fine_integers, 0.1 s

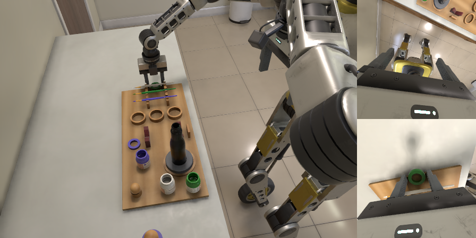R 415 -472 28, 0 1 -100, -99 14 0, 52. L 214 28 371, 0 0 -100, 0 -100 0, 110. Base. Camera 535 413 763, -16 -66 -74, -96 29 -5
41538,-47207,2825,-20546,23688,29,5172,21425,2848,37114,31416,5,3,11000,0,0,0

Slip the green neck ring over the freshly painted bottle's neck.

41539,-47206,2525,-20543,23705,27,5172,21455,2868,37111,31416,5,1,11000,9,-6,-1
